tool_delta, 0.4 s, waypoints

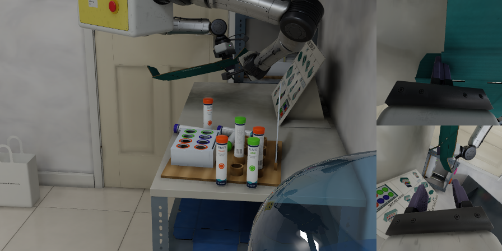R 215 443 1885, -8 23 97, -52 -84 15, 54. L 178 521 2196, 29 91 -30, -44 -15 -89, 0. Base. Camera 1528, 0 34 94, 100 0 0

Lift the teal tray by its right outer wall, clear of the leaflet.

R564548562502515531506 L496496496500498499500 B500500500
